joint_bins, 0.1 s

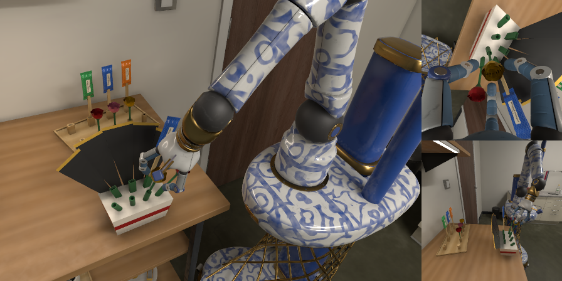R joints -5 8 -3 133 -42 34 121, 431 -81 192, 22 -38 -90, 5 -92 40, 48, tips 0 -32 146, 28 16 146, -28 16 146. Torso joints 576. Base. Camera 663 442 762, -44 -65 -62, -87 47 12

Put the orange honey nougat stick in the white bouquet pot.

129 123 129 125 135 135 118 89 128 128 128 128 128 128 128 128 128 128 128 128 128
